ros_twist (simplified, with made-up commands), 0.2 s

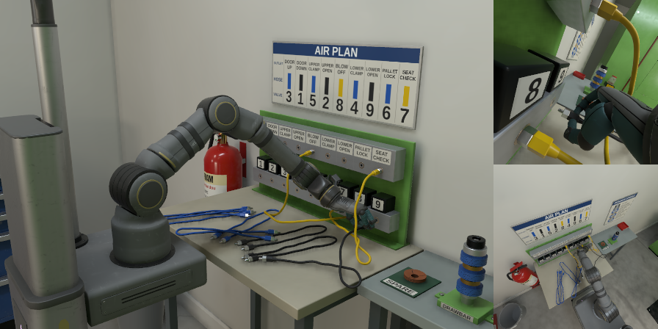R 602 -216 904, 40 -30 -87, -7 -95 29, 3, tips 14 28 90, 15 47 92, 5 39 51. Base. Camera -359 -955 1426, 58 76 -28, 80 -60 0

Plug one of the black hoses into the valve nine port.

twist: {linear: {x: 0.000, y: 0.000, z: 0.000}, angular: {x: 0.00, y: 0.00, z: 0.00}}
gripper: {position: 0.000}
thumb: {thumb_x: 0.000, thumb_y: 0.000, thumb_z: 0.000}
index: {index_x: 0.000, index_y: 0.000, index_z: 0.000}
middle: {middle_x: 0.000, middle_y: -0.001, middle_z: 0.006}
cmd_vel: {linear: {x: 0.000, y: 0.000}, angular: {z: 0.00}}
